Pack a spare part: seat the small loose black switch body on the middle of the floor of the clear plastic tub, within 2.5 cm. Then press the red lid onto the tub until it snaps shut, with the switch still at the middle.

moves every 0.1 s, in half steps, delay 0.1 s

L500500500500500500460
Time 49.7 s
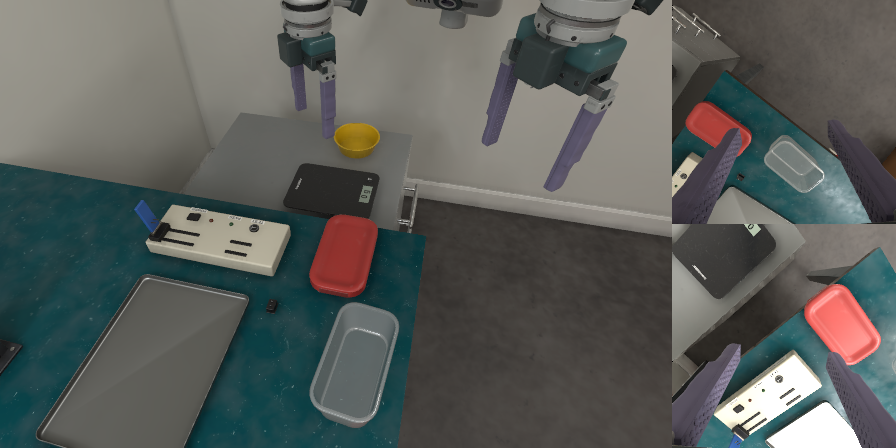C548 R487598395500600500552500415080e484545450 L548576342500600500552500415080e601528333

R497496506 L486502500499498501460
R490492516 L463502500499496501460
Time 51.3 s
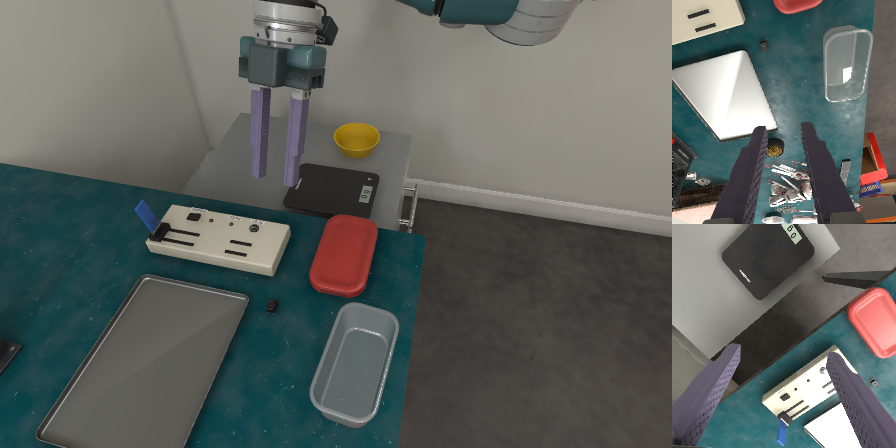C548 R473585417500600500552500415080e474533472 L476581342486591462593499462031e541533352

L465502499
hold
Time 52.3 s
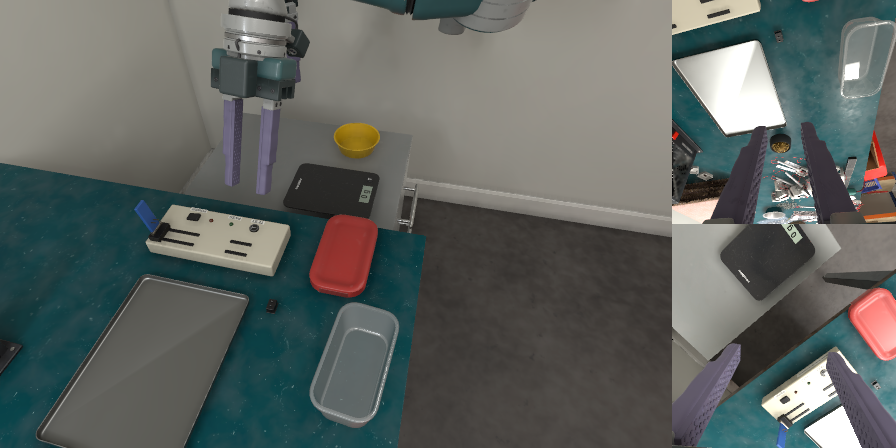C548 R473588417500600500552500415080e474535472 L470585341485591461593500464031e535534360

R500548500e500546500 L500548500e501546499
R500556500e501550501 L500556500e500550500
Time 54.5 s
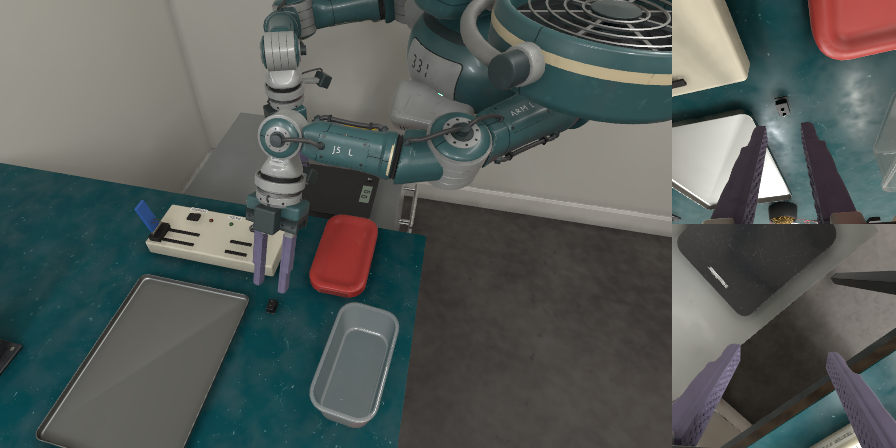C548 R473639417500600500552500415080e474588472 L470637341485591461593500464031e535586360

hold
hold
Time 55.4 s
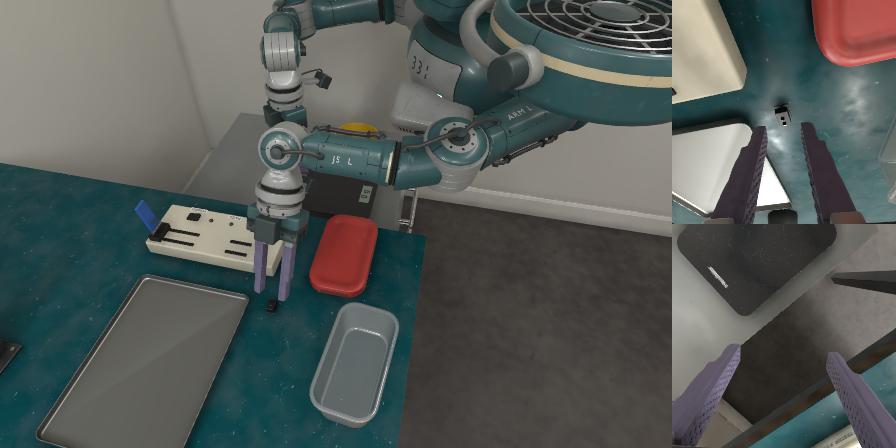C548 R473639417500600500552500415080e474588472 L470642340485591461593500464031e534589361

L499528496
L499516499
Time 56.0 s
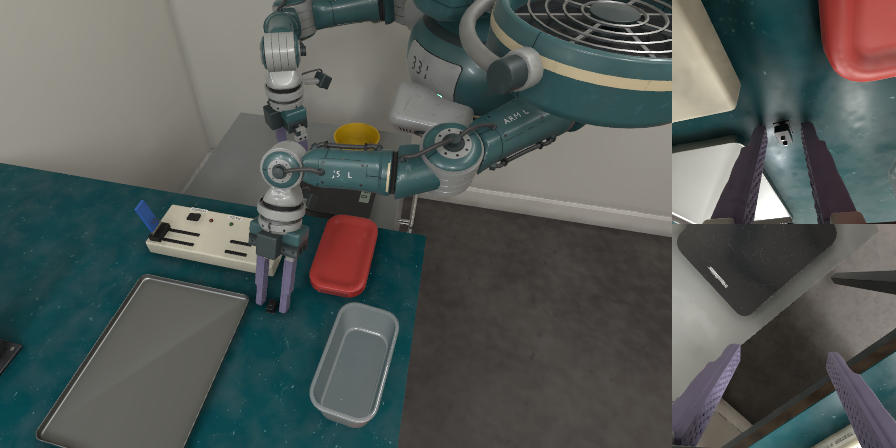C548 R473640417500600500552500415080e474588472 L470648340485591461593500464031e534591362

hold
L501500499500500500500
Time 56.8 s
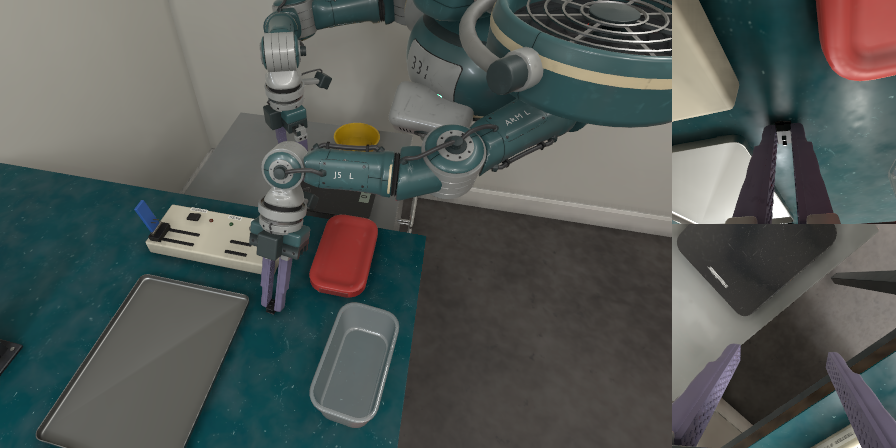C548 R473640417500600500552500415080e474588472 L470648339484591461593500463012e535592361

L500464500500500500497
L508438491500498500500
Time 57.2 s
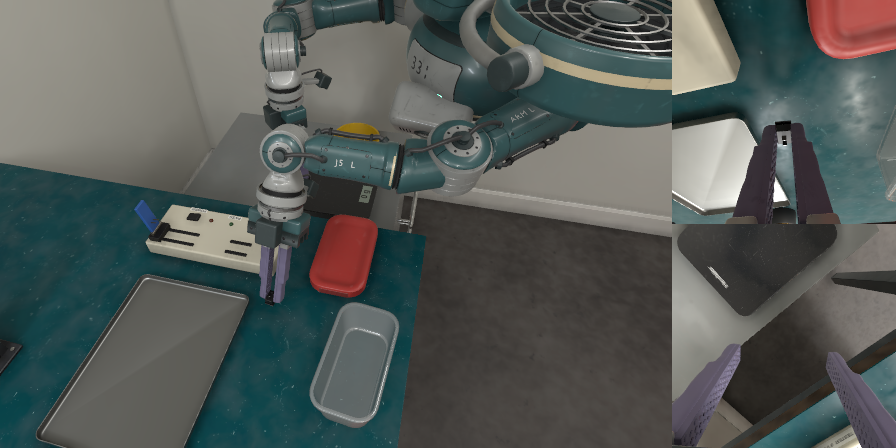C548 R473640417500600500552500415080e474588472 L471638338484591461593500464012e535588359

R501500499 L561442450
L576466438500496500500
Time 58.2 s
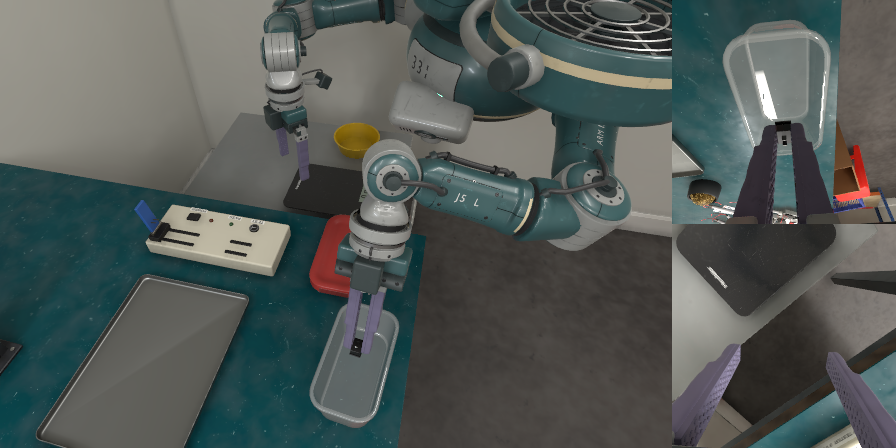C548 R474640417500600500552500415080e474588472 L503628312486591460595501468012e565586334

hold
hold
L500520500
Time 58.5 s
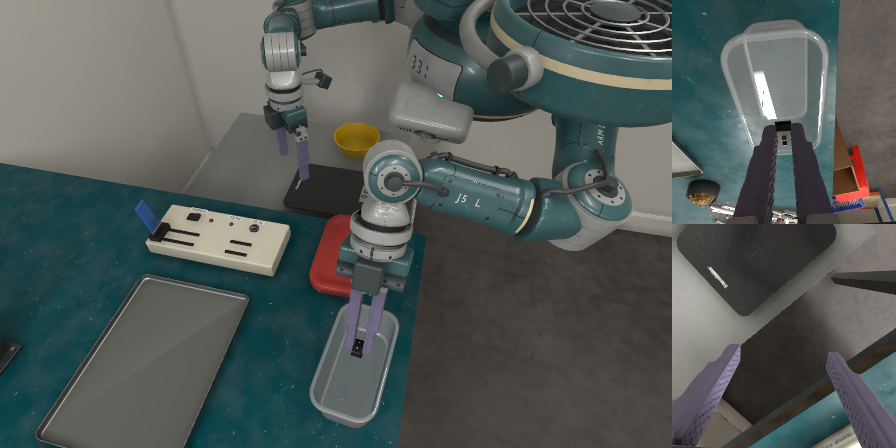C548 R473640417500600500552500415080e474588472 L503628312486591460595500468012e566586334

L499542501
L500556500
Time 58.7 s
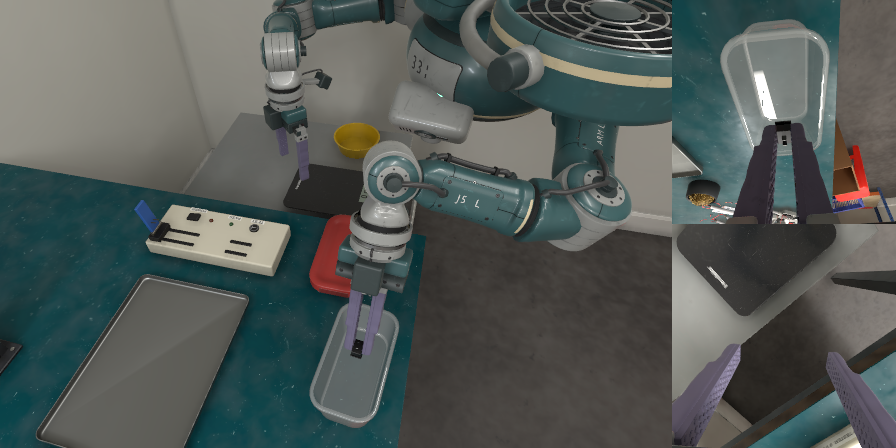C548 R473639417500600500552500415080e474588472 L503629312486591460595500468012e566587334

L500560500
L500556500
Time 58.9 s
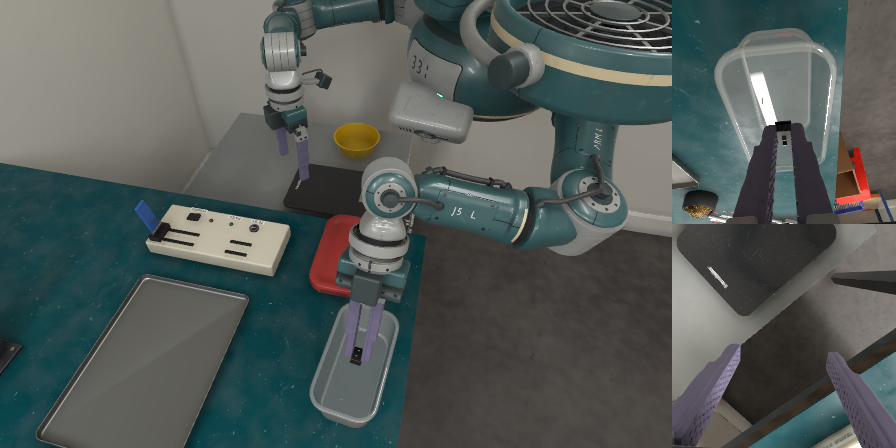C548 R473640417500600500552500415080e474588472 L503634312487591460595500468012e566589335

L500546500
L499534501
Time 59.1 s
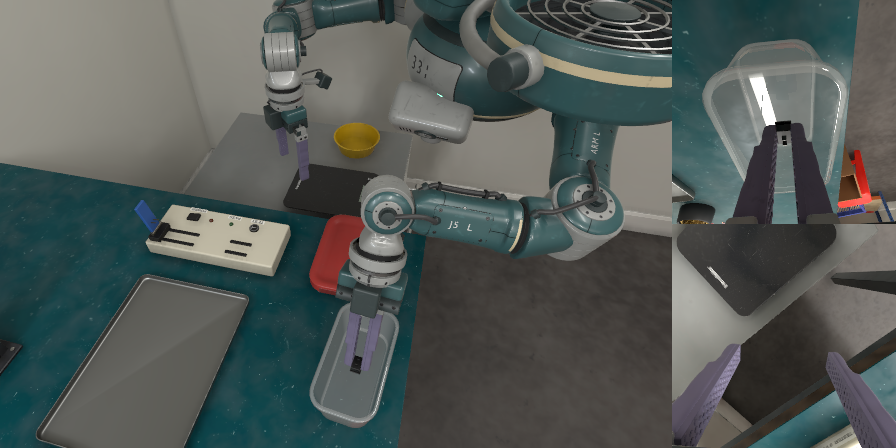C548 R473640417500600500552500415080e474588472 L503642312487591460595500468012e567592335

L499524501
L500512500
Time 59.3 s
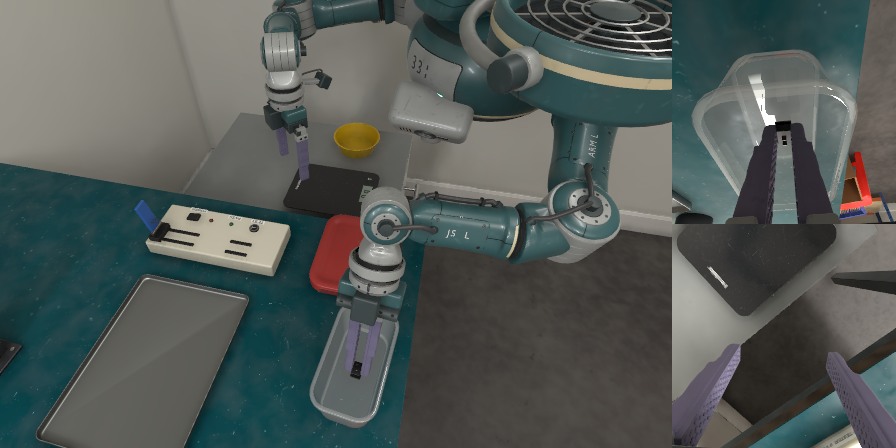C548 R473640417500600500552500415080e474588472 L503646312487591460595500468012e567594335

L500504500
hold
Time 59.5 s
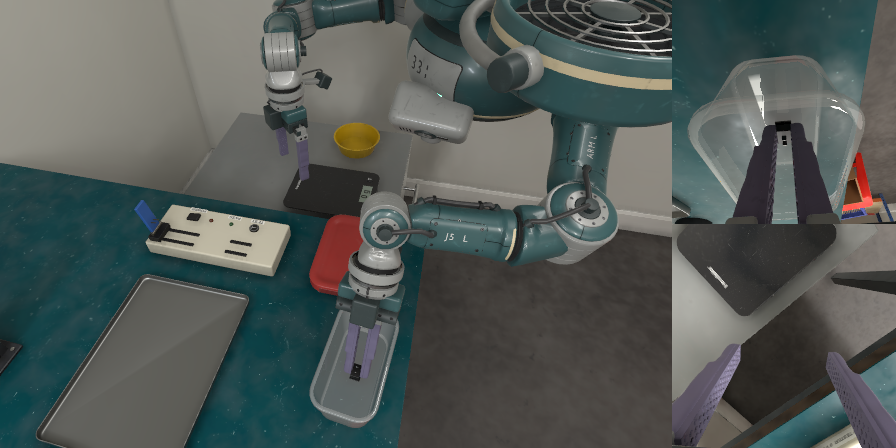C548 R473640417500600500552500415080e474588472 L503647312487591460595500468012e567595336

hold
L500502500500500500509
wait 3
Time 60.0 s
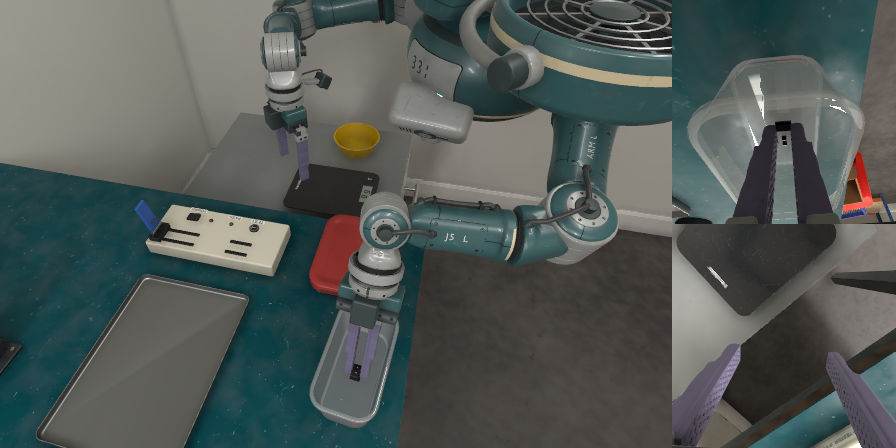C548 R473640417500600500552500415080e474588472 L503647312487591460595500468012e567595336

hold
L500500500
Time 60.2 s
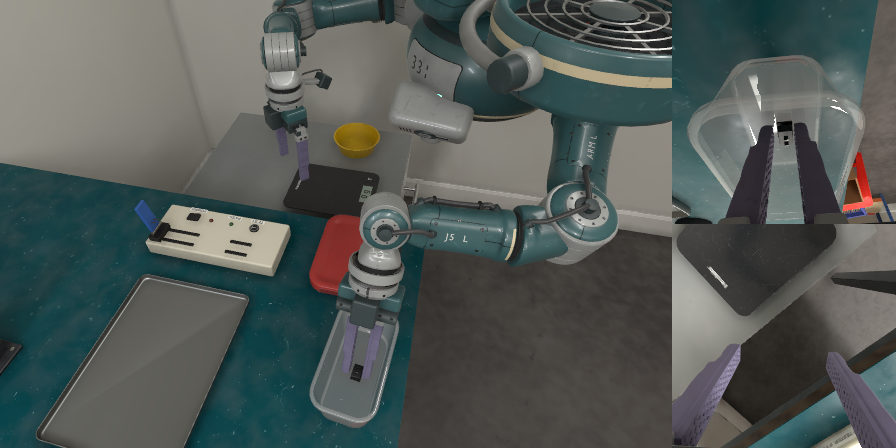C548 R473640417500600500552500415080e474588472 L503647312487591460595500469021e567595336

L500486500
L500462500
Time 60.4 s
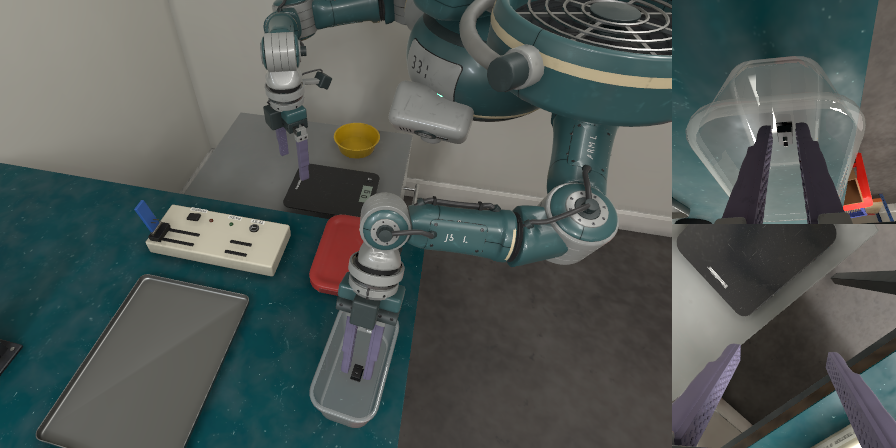C548 R473640417500600500552500415080e474588472 L503647312487591460595500468021e567595336

L500436500e499466493
L500410500
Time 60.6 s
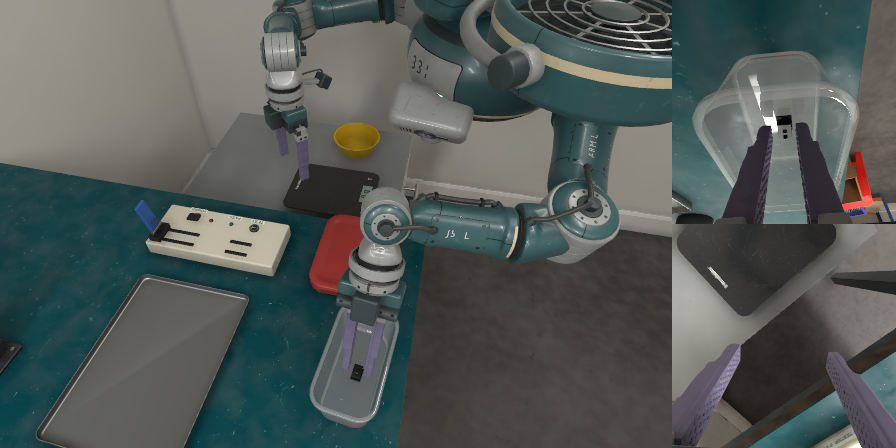C548 R473640417500600500552500415080e474588472 L503645312487591460595500468021e567593335

L504414521503498500500
L509438559508498497500
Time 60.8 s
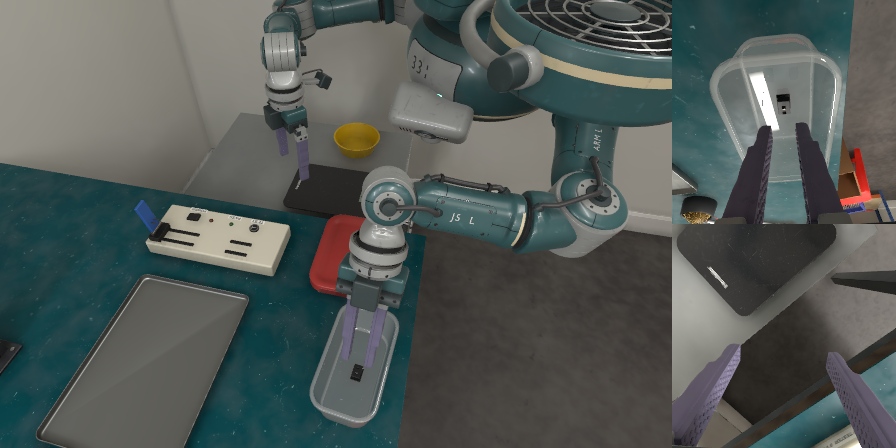C548 R473640417500600500552500415080e474588472 L503634312486591460595500468021e566588334

L510468589513496496500e484484504
L512492605513494496500e484480504
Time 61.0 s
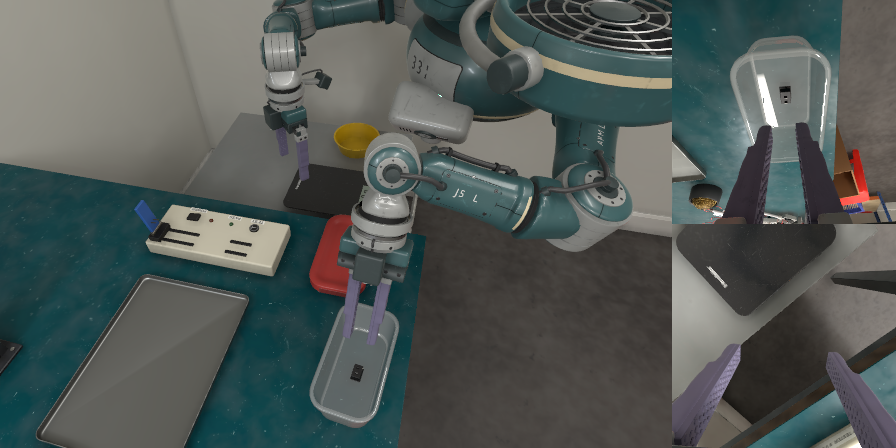C548 R473640417500600500552500415080e474588472 L504628315487591462595501469021e565586334

L515508613514494494500e484474504
L517512613517494494500e480470506
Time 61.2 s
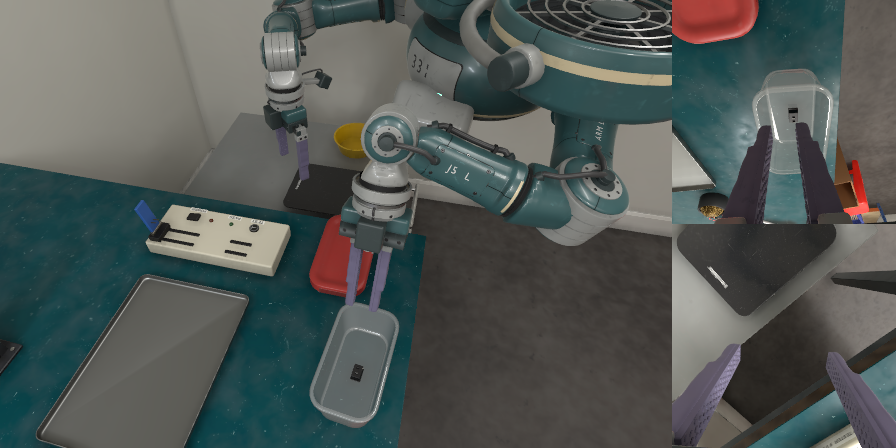C548 R473639417500600500552500415080e474588472 L505625329489594467596501471021e564583335

Re500502500 L516514614518494496500e477470509
L515522610517494494500e472480514
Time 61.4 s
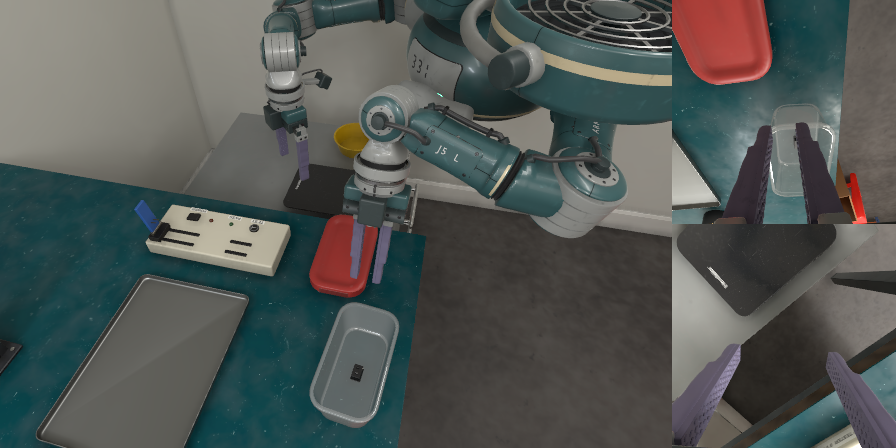C548 R473640417500600500552500415080e474588472 L507626338491595470596501472021e562580335

L512534593516496496500
L510550569513496496500
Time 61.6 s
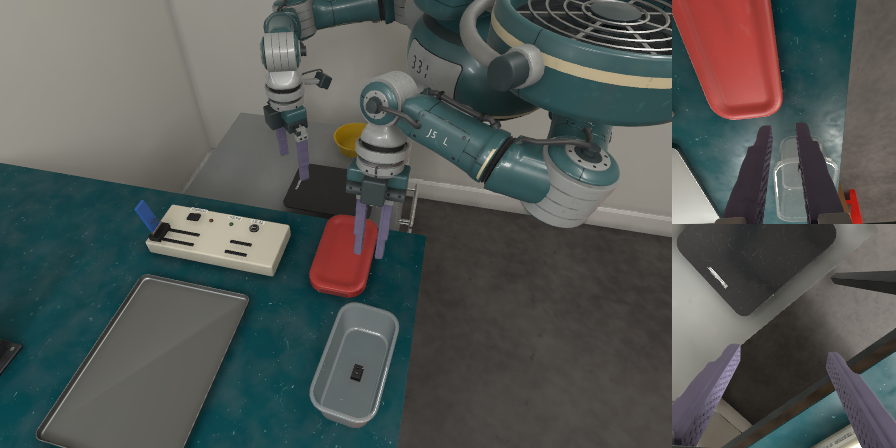C548 R473639417500600500552500415080e474588472 L508627350493597476597501475021e559578337

L509558545510498496500
L503552523
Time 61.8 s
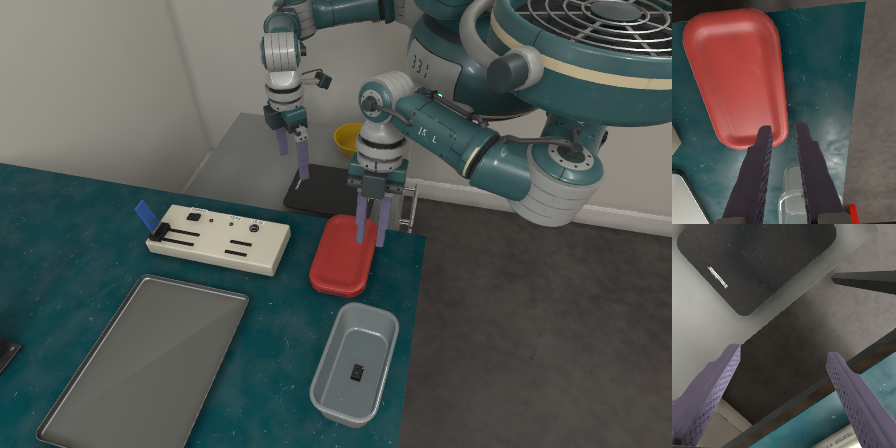C548 R473640417500600500552500415080e474588472 L510633361495598481597500477021e556580338

L500534508
L500516503
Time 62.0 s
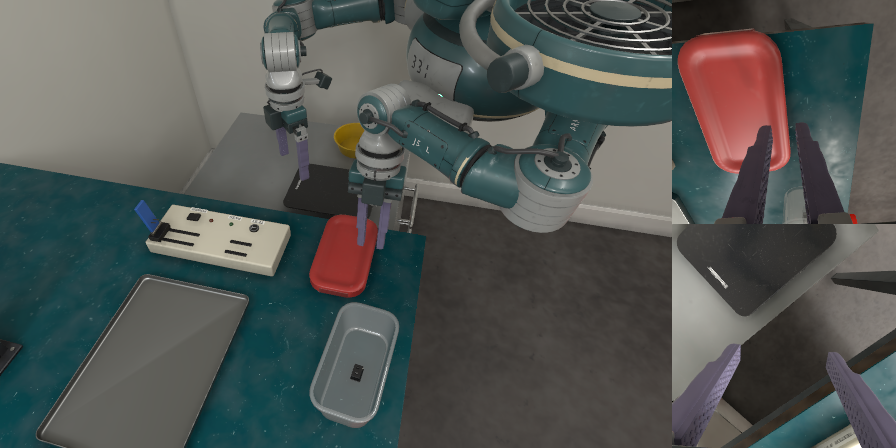C548 R473640417500600500552500415080e474588472 L510639364496598483597500477021e556583339

L500504500
hold
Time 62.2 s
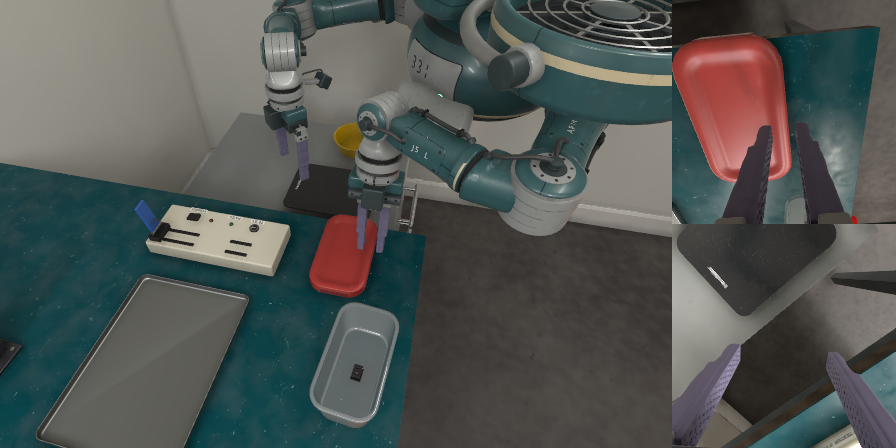C548 R473640417500600500552500415080e474588472 L510641364496598483597500477021e556584339

hold
L500502500500500500505
L500506500
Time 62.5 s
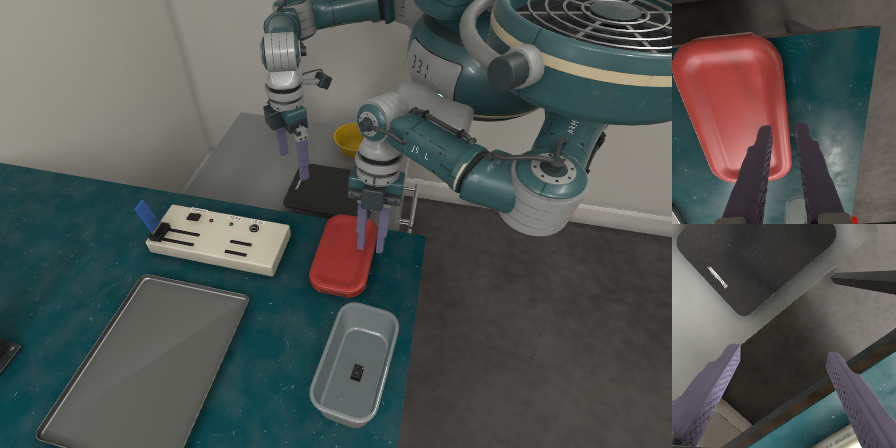C548 R473640417500600500552500415080e474588472 L510641364496599483597500477021e556584339

L500510500
L499512499
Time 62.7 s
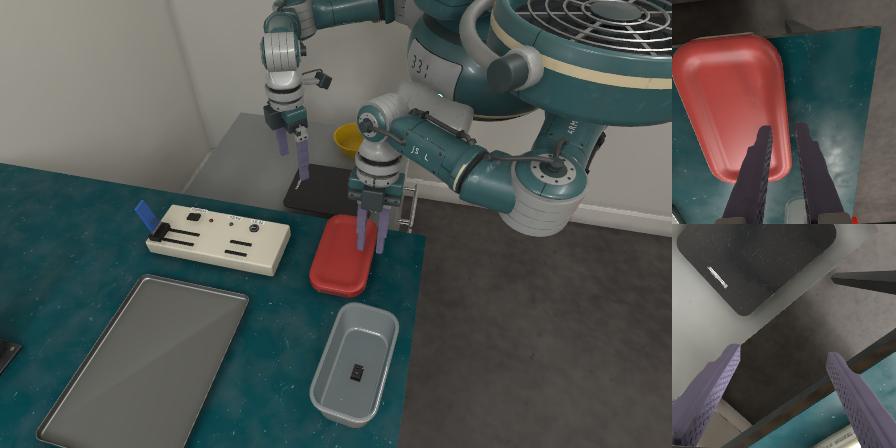C548 R473640417500600500552500415080e474588472 L510642364496598483597500477024e556585339

L499512499
L500512500
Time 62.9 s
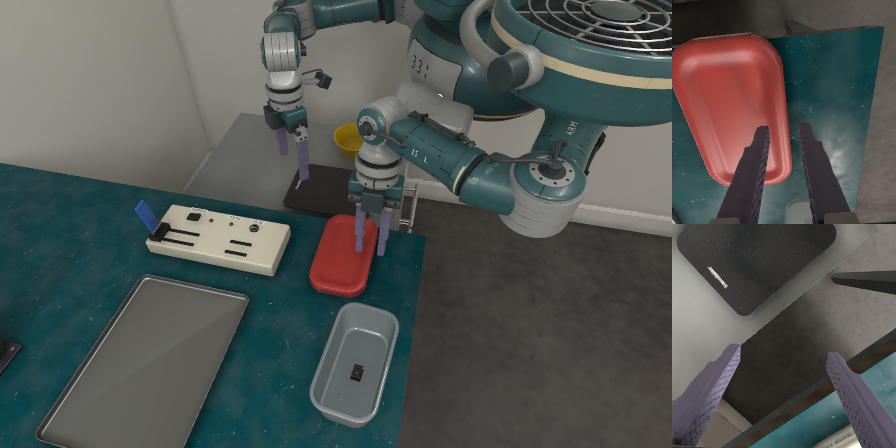C548 R473640417500600500552500415080e474588472 L510643364496598483597500477026e556585339

L501512501
L500510500
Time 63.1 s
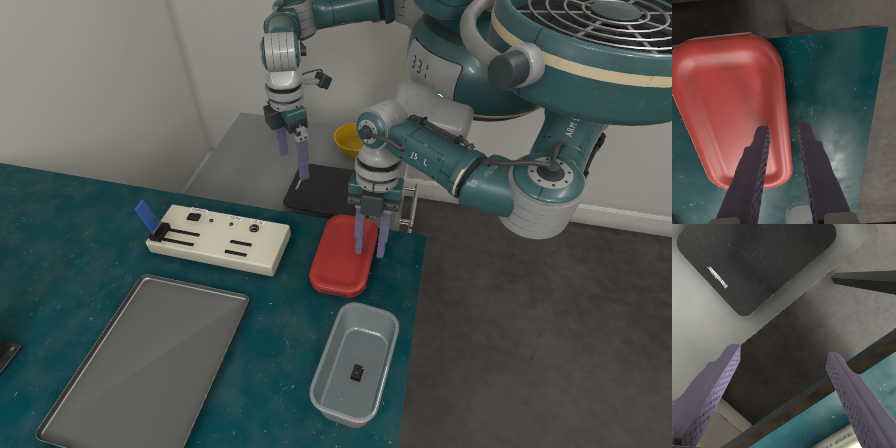C548 R473640417500600500552500415080e474588472 L510644364496598483597500477026e556586339

L500510500
L500512500
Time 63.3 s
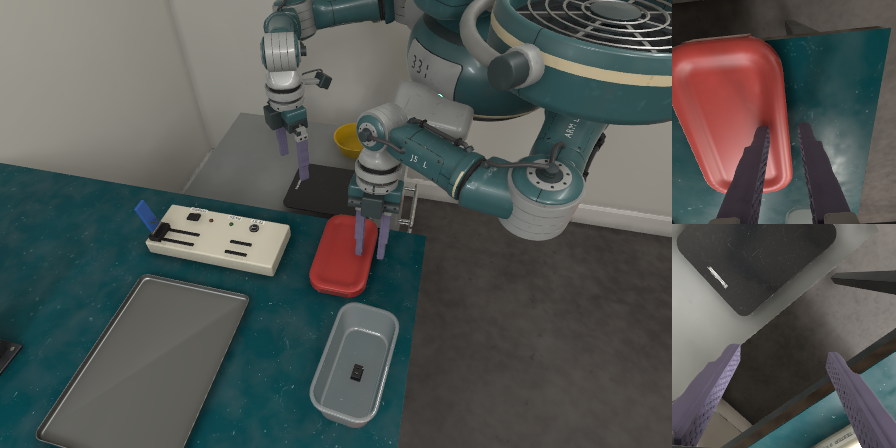C548 R473640417500600500552500415080e474588472 L510646364496598483597500477026e556587339

L500500500
hold
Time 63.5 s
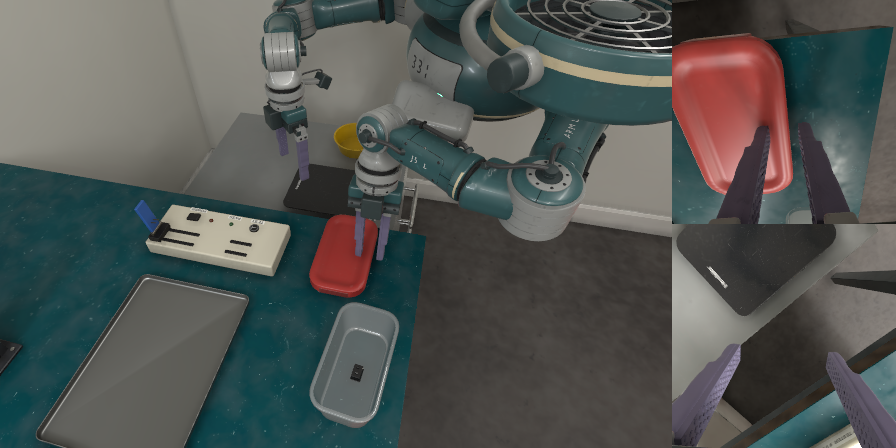C548 R473639417500600500552500415080e474588472 L510646364496598483597500477026e556587339

hold
hold
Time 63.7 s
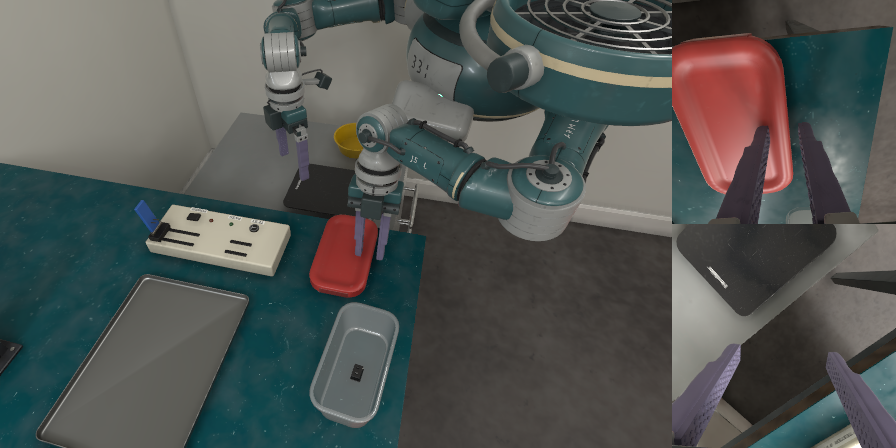C548 R473640417500600500552500415080e474588472 L510646364496599483597500477026e556587339

hold
hold
L500500500500500500483
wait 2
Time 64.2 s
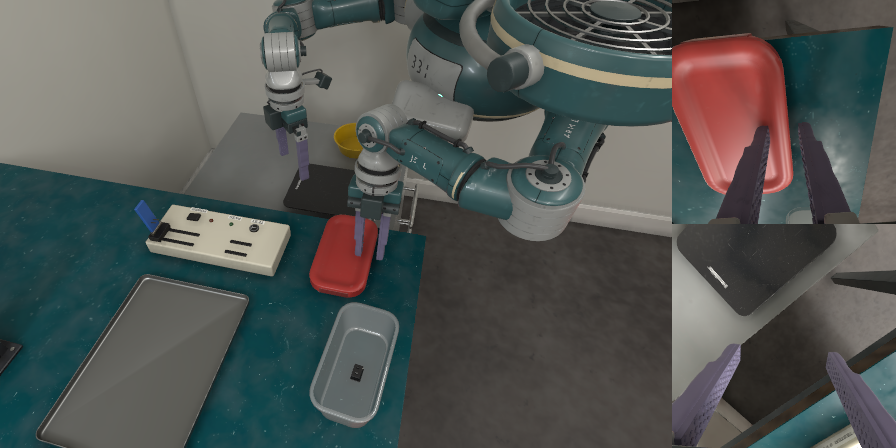C548 R473640417500600500552500415080e474588472 L510646364496599483597500477026e556587339

hold
hold
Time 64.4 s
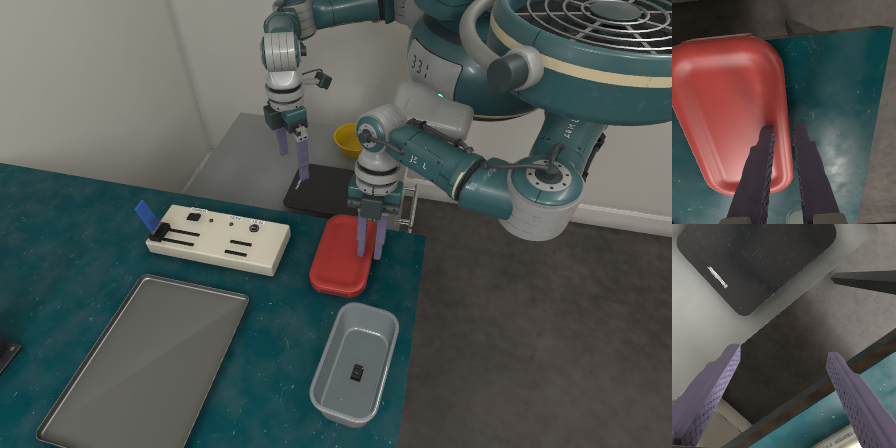C548 R473640417500600500552500415080e474588472 L510646364496599483597500477013e556587339

hold
L500494500
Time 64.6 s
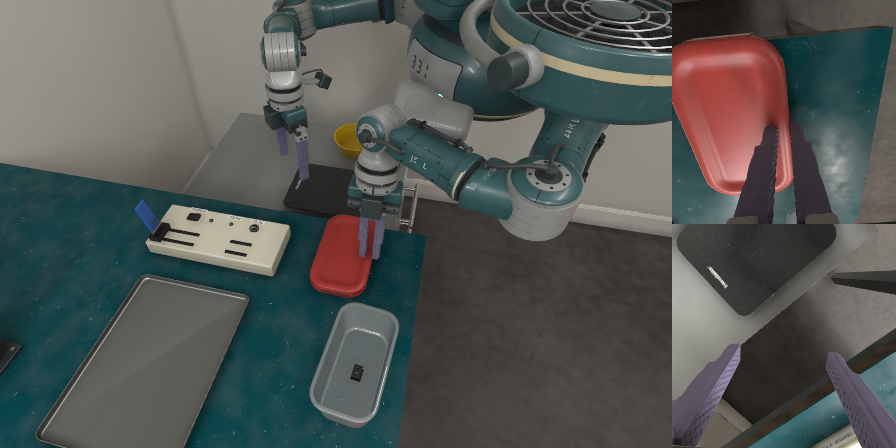C548 R473640417500600500552500415080e474588472 L510646364496599483597500477011e556587339

L501474499500500500497
L501450496
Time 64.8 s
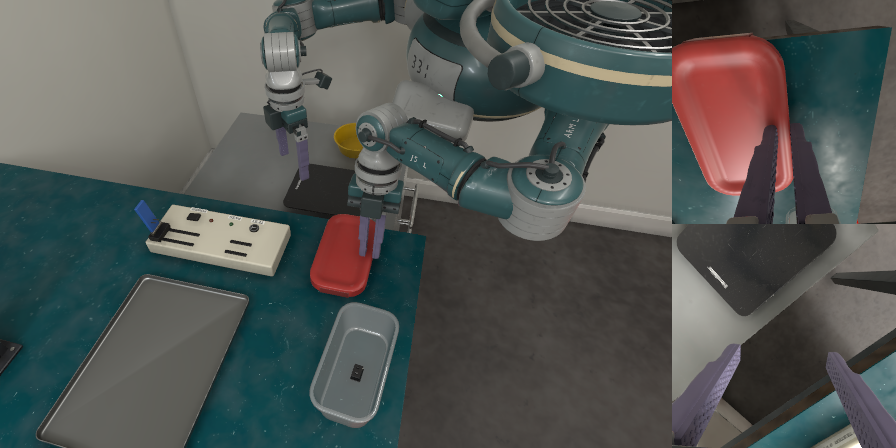C548 R473640417500600500552500415080e474588472 L510645364496599483597500477011e556587339

L501428482499502504500
L503418463499504507500
